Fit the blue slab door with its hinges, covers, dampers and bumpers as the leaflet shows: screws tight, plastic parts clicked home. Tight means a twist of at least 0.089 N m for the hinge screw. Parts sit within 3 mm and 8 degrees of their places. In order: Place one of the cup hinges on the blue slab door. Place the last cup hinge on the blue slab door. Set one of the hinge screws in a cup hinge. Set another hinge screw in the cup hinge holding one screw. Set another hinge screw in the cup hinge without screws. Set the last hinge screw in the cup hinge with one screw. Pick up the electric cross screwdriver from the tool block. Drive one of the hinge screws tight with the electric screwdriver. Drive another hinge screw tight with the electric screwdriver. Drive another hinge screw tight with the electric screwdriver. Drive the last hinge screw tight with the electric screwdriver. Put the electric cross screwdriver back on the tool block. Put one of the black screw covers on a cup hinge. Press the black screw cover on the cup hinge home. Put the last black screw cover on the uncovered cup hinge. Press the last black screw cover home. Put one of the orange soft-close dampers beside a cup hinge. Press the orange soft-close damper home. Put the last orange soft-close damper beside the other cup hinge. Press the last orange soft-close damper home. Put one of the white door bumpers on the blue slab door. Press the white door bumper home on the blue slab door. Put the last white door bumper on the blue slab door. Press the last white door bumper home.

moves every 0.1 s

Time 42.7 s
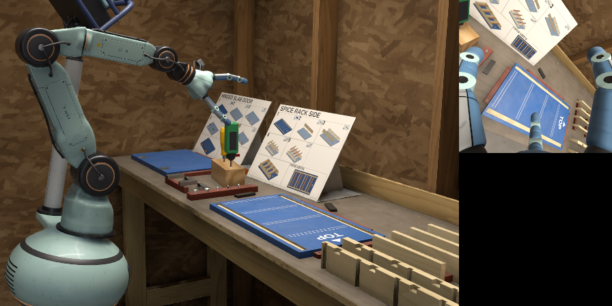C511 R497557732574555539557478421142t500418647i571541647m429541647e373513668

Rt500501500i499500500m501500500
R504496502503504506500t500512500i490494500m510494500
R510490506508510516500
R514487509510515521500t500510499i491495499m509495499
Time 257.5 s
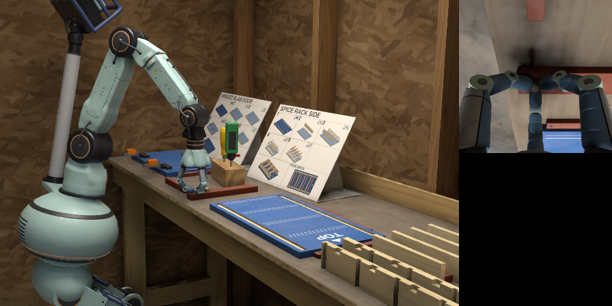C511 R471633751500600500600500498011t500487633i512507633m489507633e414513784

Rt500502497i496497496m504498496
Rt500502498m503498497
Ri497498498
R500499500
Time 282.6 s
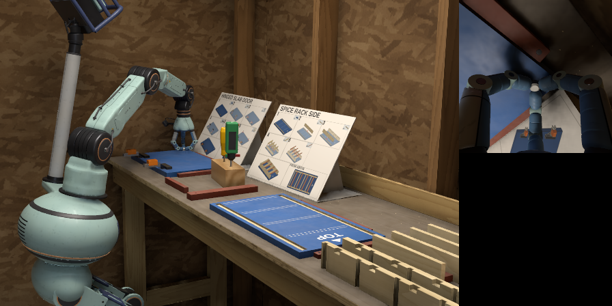C511 R447633934500600501578500563011t500486632i511507632m489507632e416549855

Rt500503499i498499499m502498499
R500499500i498498499m503498499
R500498500t500503498i497498498m504498498
R500496500t500503498
Rt500504498i497498498m504497497
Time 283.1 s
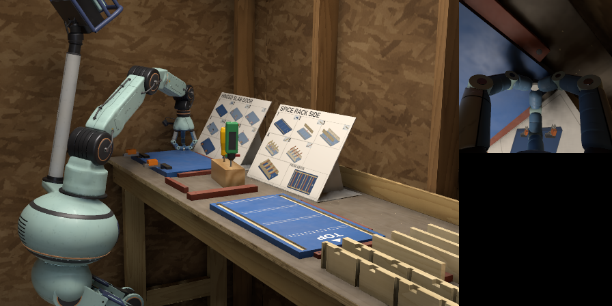C511 R447632934500600501578499563009t500487632i510506631m490506632e416549855

Rm503498498
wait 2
Rt500502499i498499499m502499499
Rt500499500i500499500m500499500
Rt500498500i502501500m498501500
Rt500495500i504502500m496502500
Rt500495500i505503500m494504500
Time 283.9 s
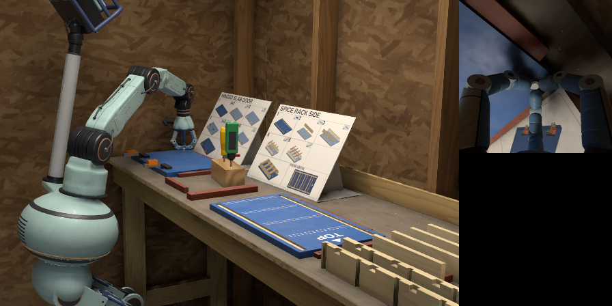C511 R447632934500600501578499563014t500484632i513507631m488507632e416549855

Rt500496500i504503501
Ri503502501
hold
R500496500
R500489500
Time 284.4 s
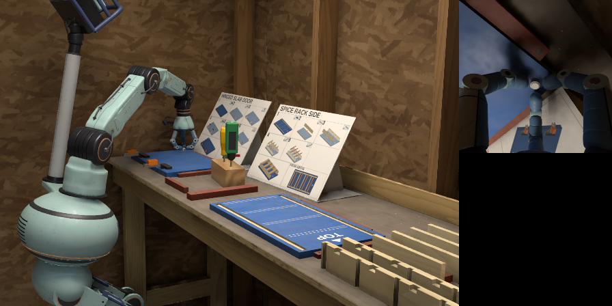C511 R447631934500600501578500563022t500481632i516510632m484510632e416548855

R497478494505500498500t500488500i510506500m489505500
R492469483513500494500t500484506i521512513m479511513
R488462474519500491500t500480512m481511513
R486461470521500490500t500485512i513507510
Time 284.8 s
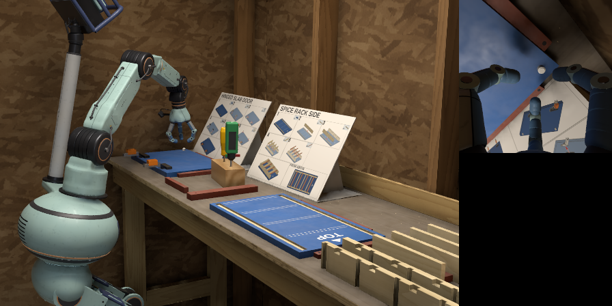C511 R444619928508598518577483561058t500466638i533519642m467519642e411530839

R486463471520500491500
R487464472520500491500
R487464472520500490500
R487464472520500490500
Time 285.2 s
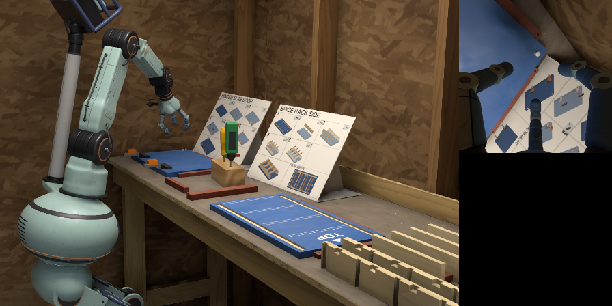C511 R439602917522585547572453551070t500457646i537522645m463522645e401512811

R490473479515500493500
R495488490507500498500
hold
hold
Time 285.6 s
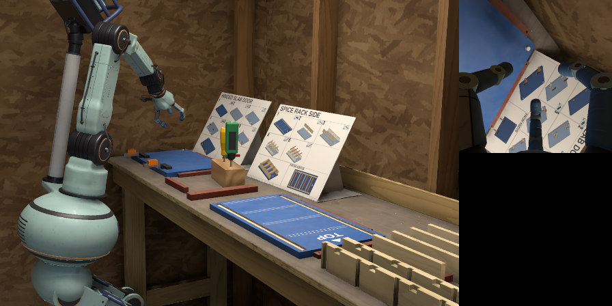C511 R436594911527576559569442543070t500457646i537522645m463522645e396509799

hold
hold
hold
hold
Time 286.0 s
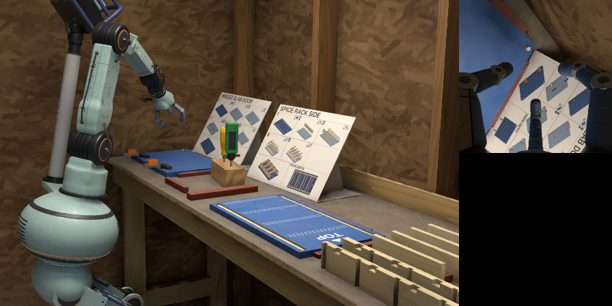C511 R436594911527576559569442543070t500457646i537522645m463522645e397509799

hold
hold
hold
hold
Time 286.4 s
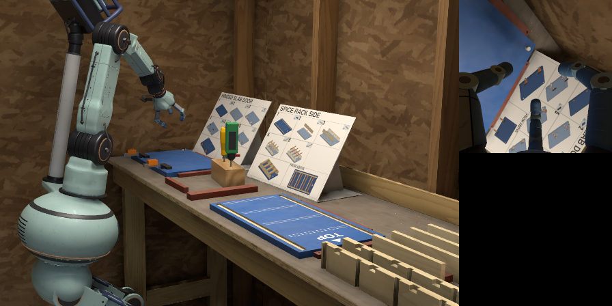C511 R436594911527576559569442543070t500457646i537522645m463522645e397509799

hold
hold
hold
hold
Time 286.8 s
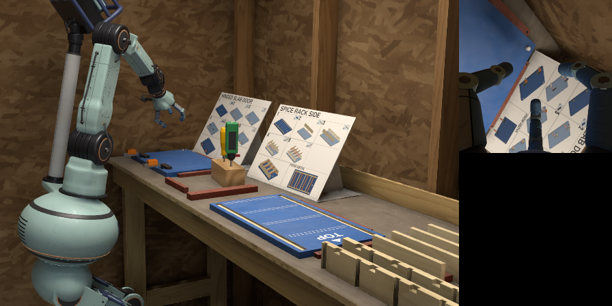C511 R436594911527576559569442543070t500457646i537522645m463522645e397509799

done
